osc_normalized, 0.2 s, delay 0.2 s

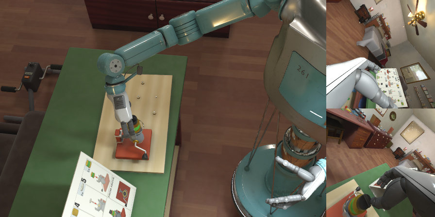R 566 -340 1019, 0 1 -100, 49 87 0, 39, tips 16 21 124, 24 76 125, 7 75 125. L 379 114 1091, 63 -76 17, -75 -54 37, 96, tips 15 12 123, 21 -106 124, 4 -106 125. Camera 854 300 2159, -31 -45 -84, -78 63 -6

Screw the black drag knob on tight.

[-0.050, -0.016, 0.016, -0.007, -0.001, 0.062, 0.11, -0.006, -0.008, -0.001, 0.000, 0.000, 0.000, 0.000, 0.000, 0.000, 0.000, 0.000, 0.000, 0.000, 0.000, 0.000, -1.00, 0.000, 0.000, 0.000, 0.000, 0.000, 0.000, 0.000, 0.000, 0.000]
